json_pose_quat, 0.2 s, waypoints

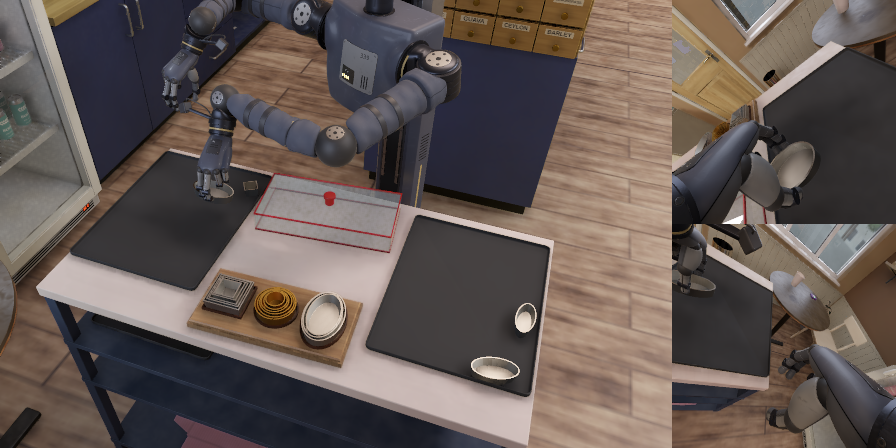R 451 -344 150, 0 0 -100, 100 5 0, 51, tips 15 13 125, 24 80 126, 6 80 126, -10 41 66, -21 40 59. L 574 -53 80, 0 1 -100, -85 -53 0, 55, tips 15 -9 124, 23 -80 126, 6 -80 126, -10 -40 59, -21 -40 54. Base. Camera 1177 993 1039, -52 -52 -68, -72 69 2
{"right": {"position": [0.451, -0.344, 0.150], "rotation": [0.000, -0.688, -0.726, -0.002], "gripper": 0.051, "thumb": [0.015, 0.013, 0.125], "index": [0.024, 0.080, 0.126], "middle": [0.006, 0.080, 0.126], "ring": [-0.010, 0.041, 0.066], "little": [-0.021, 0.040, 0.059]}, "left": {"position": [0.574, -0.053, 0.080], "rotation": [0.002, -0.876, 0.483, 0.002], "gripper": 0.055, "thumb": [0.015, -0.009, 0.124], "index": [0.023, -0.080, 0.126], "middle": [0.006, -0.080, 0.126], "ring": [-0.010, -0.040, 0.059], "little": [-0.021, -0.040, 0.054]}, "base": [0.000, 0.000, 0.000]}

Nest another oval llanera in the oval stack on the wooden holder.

{"right": {"position": [0.451, -0.326, 0.145], "rotation": [0.000, -0.666, -0.746, -0.002], "gripper": 0.043, "thumb": [0.015, 0.018, 0.124], "index": [0.023, 0.077, 0.126], "middle": [0.006, 0.077, 0.125], "ring": [-0.010, 0.041, 0.065], "little": [-0.021, 0.040, 0.058]}, "left": {"position": [0.577, -0.025, 0.088], "rotation": [0.005, -0.852, 0.524, -0.002], "gripper": 0.040, "thumb": [0.016, -0.021, 0.124], "index": [0.023, -0.074, 0.125], "middle": [0.006, -0.072, 0.124], "ring": [-0.010, -0.041, 0.057], "little": [-0.021, -0.041, 0.053]}}
